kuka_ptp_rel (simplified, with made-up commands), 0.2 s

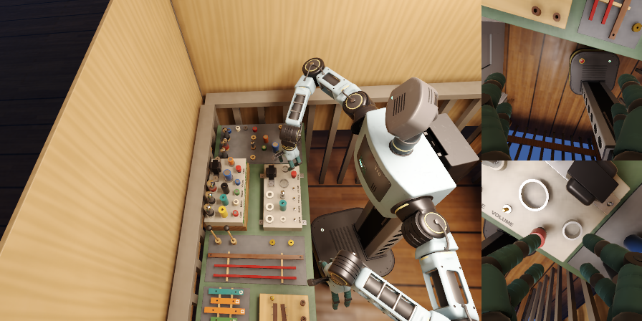R joints 56 77 -74 136 -108 82 -55, 329 -253 958, 1 1 -100, 40 -92 -1, 42, tips 19 -29 131, 19 29 131, -19 29 131, -19 -28 131. L joints 103 85 -88 133 -79 100 -41, 340 300 1120, 0 0 -100, 0 -100 0, 112, tips 19 66 131, 19 -66 131, -19 -66 131, -19 66 131. Torso joints 782. Base. Camera 537 432 2176, 0 -53 -85, -97 19 -12

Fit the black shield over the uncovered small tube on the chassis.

R: PTP_REL {A1 -3.34, A2 11.29, A3 -1.69, A4 -0.26, A5 0.78, A6 -8.61, A7 -9.37}
R: GRIP(41.7)
L: PTP_REL {A1 -0.03, A2 -0.11, A3 -0.02, A4 -0.11, A5 -0.03, A6 -0.01, A7 0.00}
